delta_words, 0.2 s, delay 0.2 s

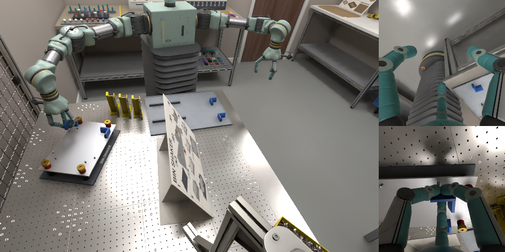R -508 669 679, 5 100 0, 61 -3 79, 7, tips 0 -11 143, 8 0 142, -15 8 147. L 482 588 1099, 1 100 0, 18 0 -98, 94, tips 0 55 146, 47 -27 147, -47 -27 147. Base. Camera 767, 4 69 72, 100 -6 0

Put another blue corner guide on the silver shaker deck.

R left 3 down 10 away 3 cw 3 tipright 5 close 7t500506497i491501496m516488491 L right 0 close 1i501500500m500500499 B500500500
